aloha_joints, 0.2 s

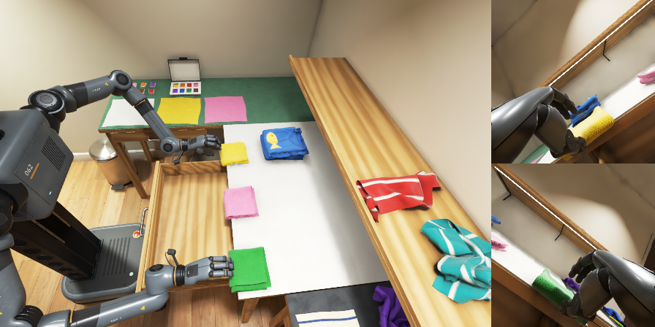R joints 7 51 -24 85 -85 -21 138, 665 -328 850, 79 -2 -61, 61 -2 79, 45, tips 17 16 123, 26 77 125, 6 78 125, -15 78 121. L joints 63 65 -107 91 -46 -60 148, 674 230 847, 78 -1 -62, -62 0 -78, 45, tips 17 -16 123, 26 -77 125, 6 -78 124, -15 -78 121. Torso joints 601. Base. Camera 656 -577 1721, 14 62 -77, 99 -15 5
[1.097, 1.131, -1.869, 1.596, -0.795, -1.042, 2.590, 0.47, 0.017, -0.016, 0.123, 0.026, -0.077, 0.125, 0.006, -0.078, 0.124, -0.015, -0.078, 0.121, 0.114, 0.883, -0.424, 1.478, -1.480, -0.365, 2.407, 0.46, 0.017, 0.016, 0.123, 0.026, 0.077, 0.125, 0.006, 0.078, 0.125, -0.015, 0.078, 0.121, 0.601, 0.000, 0.000, 0.000]

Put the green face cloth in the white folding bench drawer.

[1.097, 1.131, -1.869, 1.597, -0.795, -1.042, 2.590, 0.47, 0.017, -0.016, 0.123, 0.026, -0.077, 0.125, 0.006, -0.077, 0.124, -0.016, -0.078, 0.121, 0.121, 0.881, -0.427, 1.469, -1.487, -0.364, 2.416, 0.46, 0.017, 0.016, 0.124, 0.027, 0.077, 0.125, 0.006, 0.077, 0.125, -0.016, 0.078, 0.121, 0.601, 0.000, 0.000, 0.000]
